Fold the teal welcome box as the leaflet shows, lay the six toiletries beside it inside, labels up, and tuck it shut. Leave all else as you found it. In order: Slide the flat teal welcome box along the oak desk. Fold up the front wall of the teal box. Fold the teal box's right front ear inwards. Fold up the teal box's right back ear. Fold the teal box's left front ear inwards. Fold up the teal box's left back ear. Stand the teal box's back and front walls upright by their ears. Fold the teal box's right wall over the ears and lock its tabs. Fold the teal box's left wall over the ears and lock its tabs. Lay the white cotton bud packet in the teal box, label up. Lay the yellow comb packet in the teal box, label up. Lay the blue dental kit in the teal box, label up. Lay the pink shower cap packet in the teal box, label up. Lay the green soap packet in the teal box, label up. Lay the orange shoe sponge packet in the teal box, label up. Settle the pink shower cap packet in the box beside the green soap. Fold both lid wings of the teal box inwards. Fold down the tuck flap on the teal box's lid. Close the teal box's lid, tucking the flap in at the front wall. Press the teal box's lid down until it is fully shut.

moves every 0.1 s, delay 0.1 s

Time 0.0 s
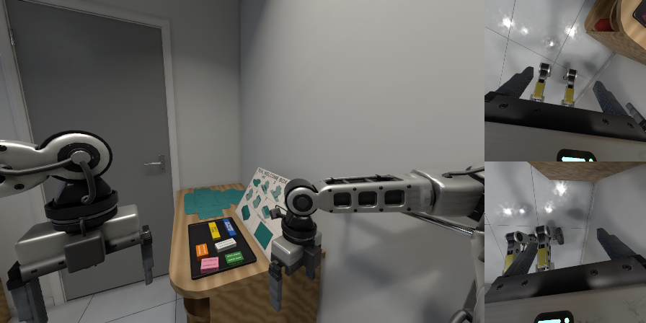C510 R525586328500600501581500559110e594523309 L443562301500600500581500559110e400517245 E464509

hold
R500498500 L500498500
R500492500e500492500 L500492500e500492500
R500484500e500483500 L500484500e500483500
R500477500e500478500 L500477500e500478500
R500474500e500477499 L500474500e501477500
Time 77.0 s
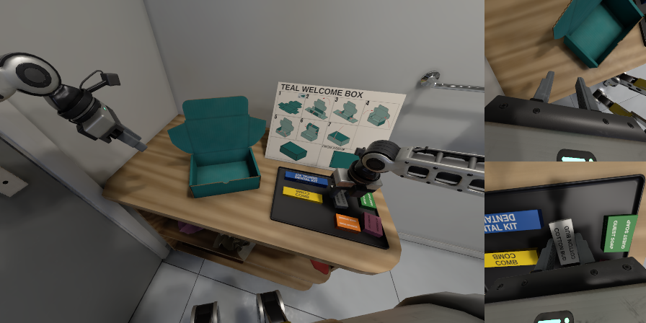C546 R578621327502599513599500488035e620542267 L425574337532591528566500425040e375518257 E492546

R499478501500500500493
R496460502500499500504
R484457508500498500500
R469465516500496500500e490504524
R455478524500494500500e481511539
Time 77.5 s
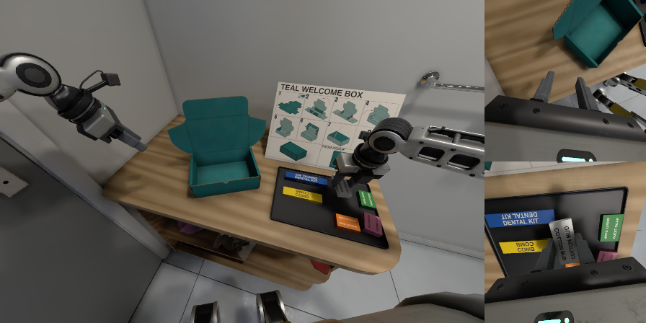C546 R571604331501599514600500491035e619540271 L425574337532591528566500425040e375518257 E492546

R448487528500494500500e472515547
R446491528500494500500e466513548
R446492527500493500500
R444492524500493500500
R442493520501494500500
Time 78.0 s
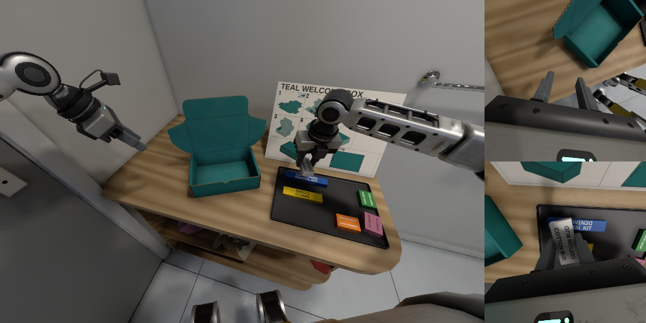C546 R541598345500599513600500504035e599546296 L425573337532591528566500425040e375518257 E492546

R441495514501495500500
R440498507500495500500
R439499500500496500500
R439500495501496501500e453501519
R440501491501497501500e453500515
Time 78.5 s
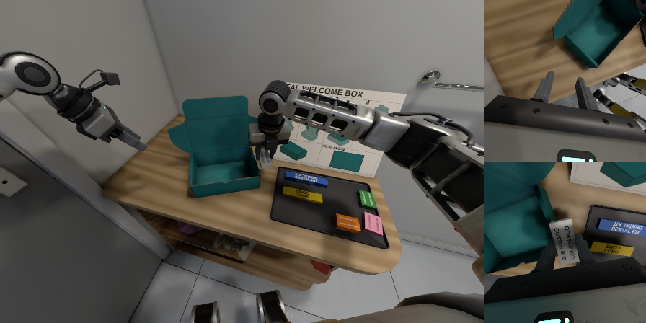C546 R507597348499599513599500512035e573549310 L425573337532591528566500425040e376518257 E492546

R440502490500497500500e451501511
R439502489500497500500e447500508
R439501489500497501500
R440501489500497501500
R444502490501497500500
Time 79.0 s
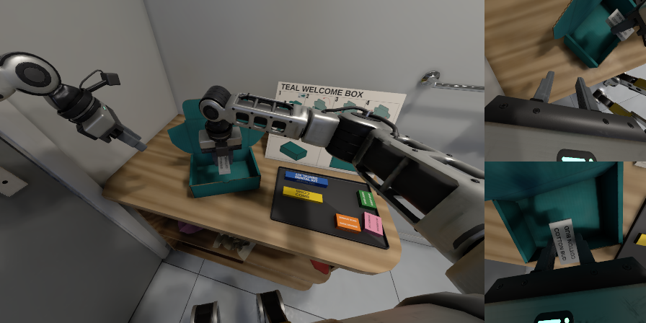C546 R470598341498599513598500518035e543549313 L425573337532591528566500425040e375518257 E492546

R466501494501498500500
R489500498
hold
hold
hold
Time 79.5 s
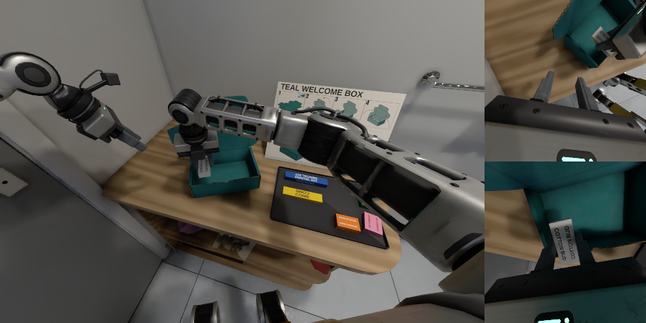C546 R465598340498599514598500520035e535548312 L425573337532591528566500425040e376518257 E492546

hold
R500520503
R499540506
R499544506
R500537504e497513495
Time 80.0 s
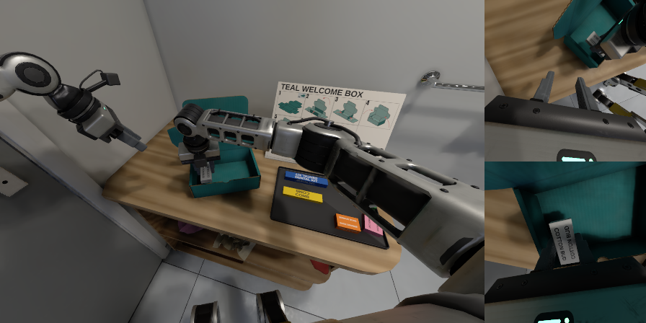C546 R464611342498599513598499519035e533555309 L425574337532591528566500425040e376518257 E492546

R500530501
R499524500
R500513500
R501504500500500500510
R500500501500500501506
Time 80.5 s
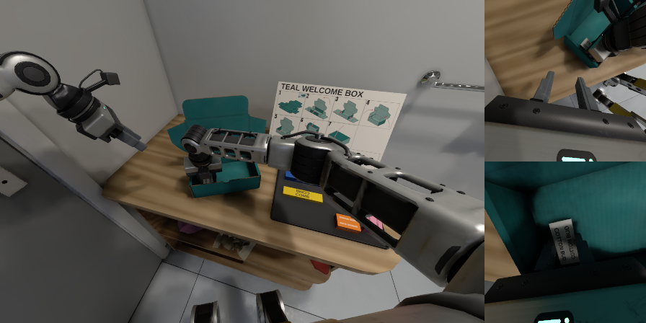C546 R464621342498599514598499520045e532558308 L425573337532591528566500425040e375518257 E492546

hold
R500500500500500500500
hold
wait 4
R500480499
R501459498
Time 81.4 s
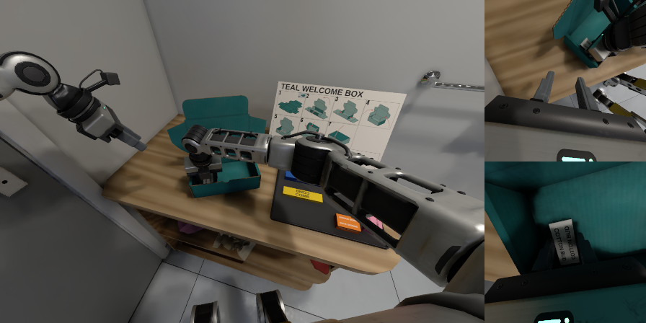C546 R464618342497599514598500520041e533557308 L425573337532591528566500425040e376518257 E492546

R506449498500499500500
R514450498499497499500
R533465502499494499500e533483510
R550484507499490499500e549491507
R559495509498489499500e555496502
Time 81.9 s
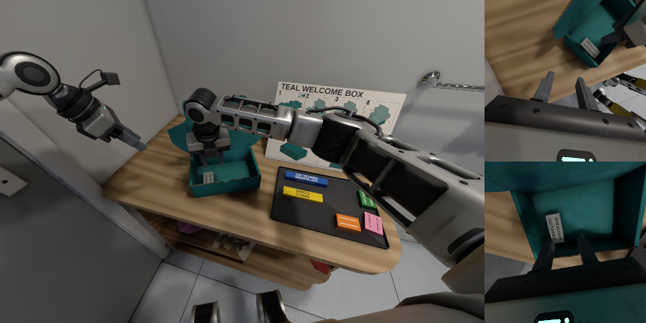C546 R478597343497599513596499529041e548548314 L425573337532590528566500425040e376518257 E492546

R560499510498488499500
R559499510498488499500
R559500509498488499500
R560500508499487498500
R560501505498485498503
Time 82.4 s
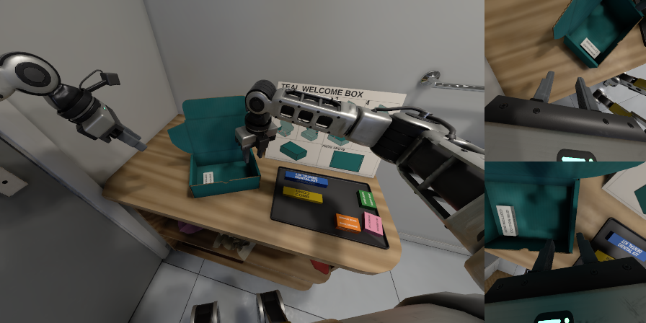C546 R514596348496599509585498553041e576547309 L425573337532590528566500425040e375518257 E492546

R558505496498480498500
R555510485497475497504
R547513474497472497500e540494474
R539516466497469497504e535496473
R533518462496467497500e530499473
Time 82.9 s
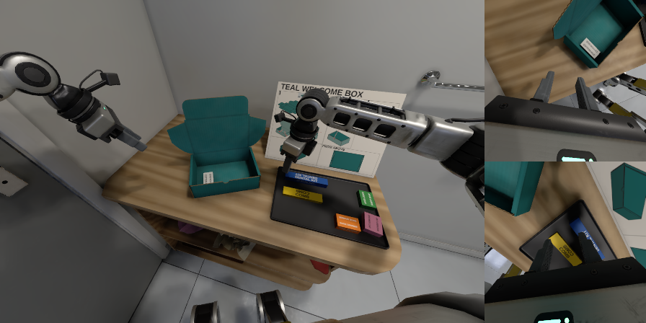C546 R539602338498600504553498585052e600546296 L425573337532590528566500425040e375518257 E492546

R528518463496470497500e525498475
R517511477498482498500
R505503492499494499500
hold
R500500501
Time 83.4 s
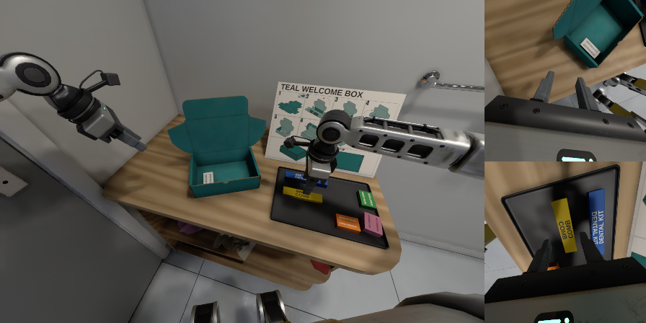C546 R547607328500600500526500597052e607545289 L425574337532590528566500425040e376518257 E492546

R501503501500500500500
R502519500
R502535500
R501534500
R501525500
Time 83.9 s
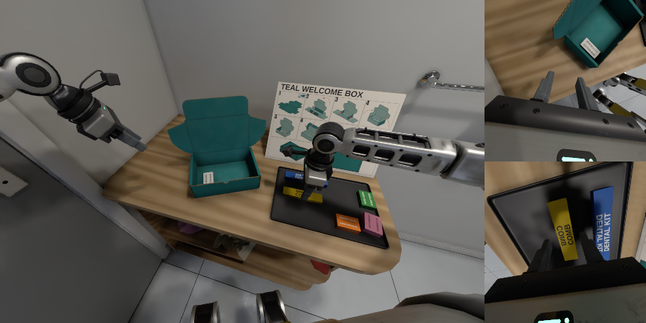C546 R547619328500600500526500597052e605549288 L425574337532591528566500425040e375518257 E492546

R500514500
R500504500500500500472
hold
hold
R500500500
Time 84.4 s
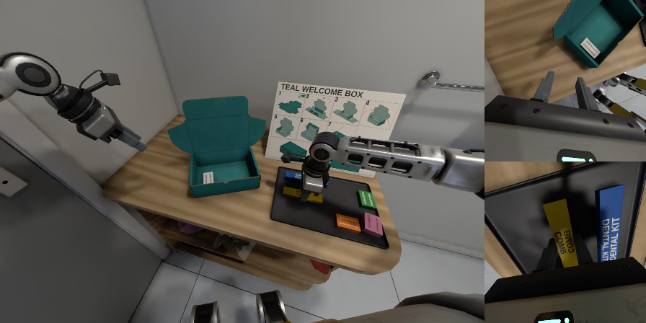C546 R547622328500600500526500597031e605551288 L425574337532591528566500425040e375518257 E492546

R500497500
R500480500
R498462502500499500504
R492457510500496500500
R484461521500493500500
R475471531499489500500
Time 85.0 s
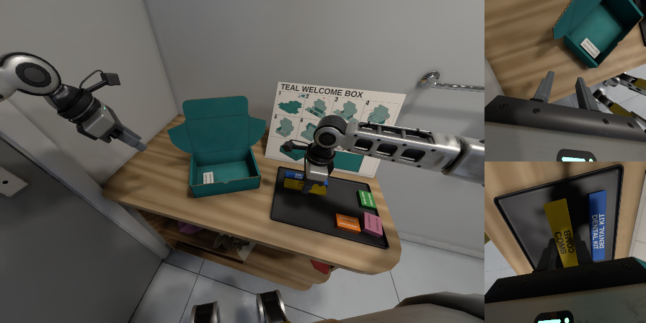C546 R545607331500600500522500598031e603546292 L425573337532590528566500425040e375518257 E492546

R468480537499486500500e466494532
R460486534500486500500
R453490527501486500500
R448495514501488500500
R445499503501490500500
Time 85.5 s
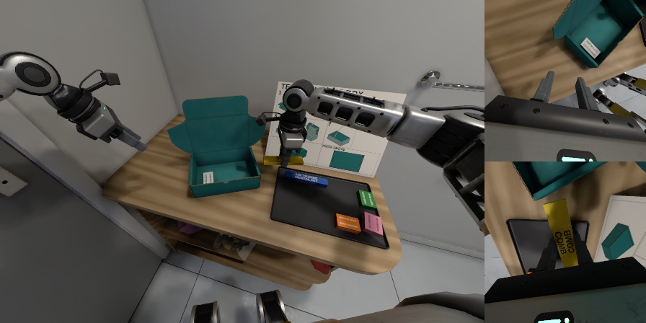C546 R524597347500600499496501600031e580544308 L425573337532591528566500425040e376518257 E492546

R444502494501492500500
R445503489501494501500
R445504487500494501500e458499509
R449504488500494500500e458499506
R469502493
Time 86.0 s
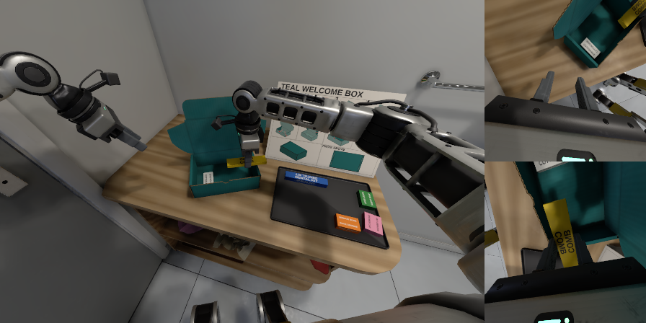C546 R493598343501600500482501598031e556545314 L425573337532591528566500425040e375518257 E492546

R490500497500499501500
hold
hold
hold
hold
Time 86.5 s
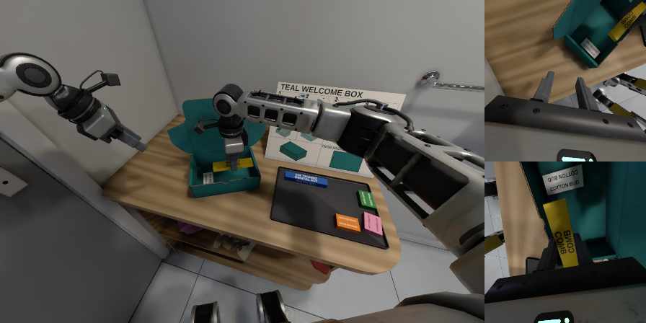C546 R488599341500600500480500598031e554546314 L425574337532591528566500425040e376518257 E492546

R500520502
R500540504
R499544504
R499537503
R500530501
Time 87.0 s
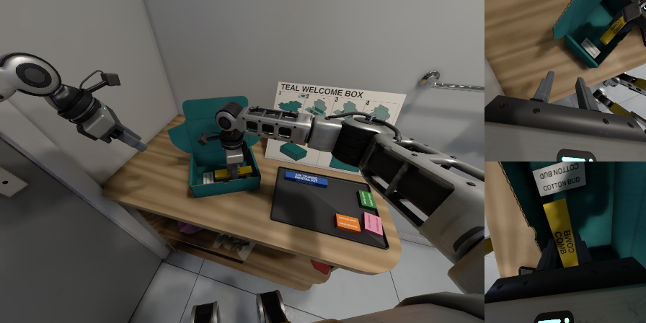C546 R488614343500600499480501598031e552554312 L425574337532591528566500425040e375518257 E492546

R499523499
R494513498
R489504495
R486500495
R487500495
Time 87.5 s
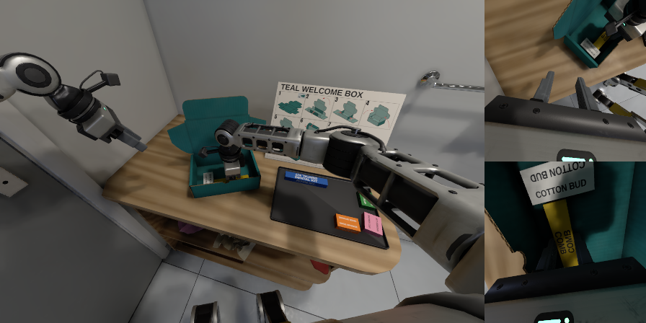C546 R484622342500600500480500598031e548557311 L425574337532591528566500425040e375518257 E492546

R492500497
R497500499500500500510
R500500500500500500506
hold
hold
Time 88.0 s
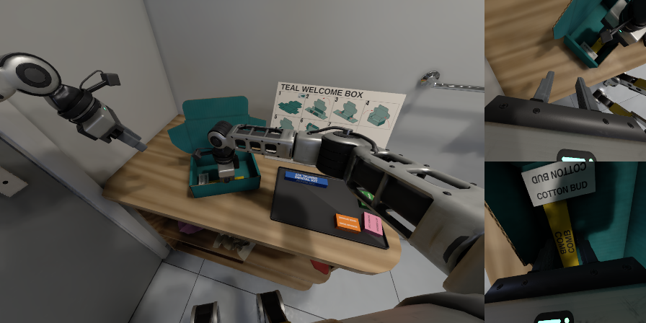C546 R481623341500600500480500598037e546557311 L425574337532591528566500425040e375518257 E492546

hold
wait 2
R500482499e504489504
R501463498e508480507
R503451497
R508450497500501500500
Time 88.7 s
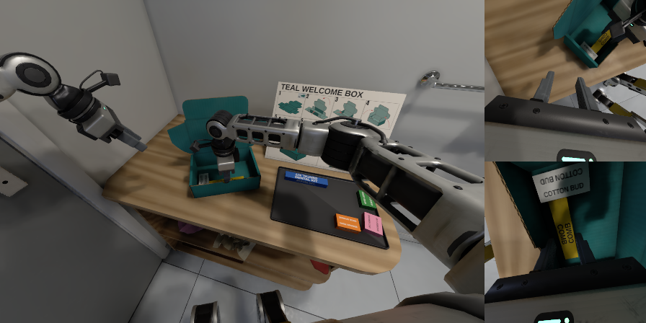C546 R482609340500600500480500598037e549550313 L425574337532590528566500425040e375518257 E492546

R525462503500503500500
R542478510499505500500
R552490514499506500500
R554497514500506499500
R555499513500506499500e542494490
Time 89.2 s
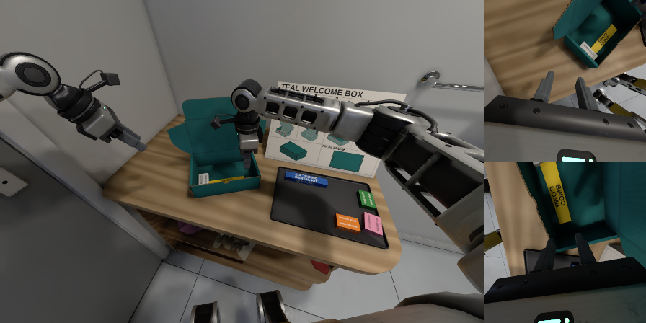C546 R504597345500600500489500599037e568546312 L425574337532590528566500425040e375518257 E492546

R555500512500507500503
R555502509500508500500
R556505505499510500503
R555508500499512500500
R554512495500514500505
